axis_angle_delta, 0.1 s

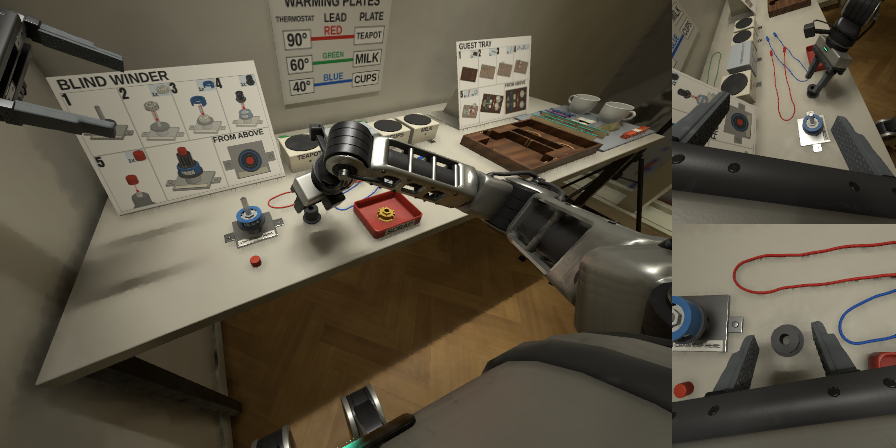R 494 -121 911, 55 15 -82, 26 -97 0, 58. L 538 131 1143, 10 -87 -48, -90 13 -42, 110. Camera 115 -30 1234, 65 -26 -71, -37 -93 0

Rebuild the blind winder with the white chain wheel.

right position: 0.6 0.2 -2.1; rotation: -0.96 -0.14 0.24 0.2
left position: 0.0 0.0 0.0
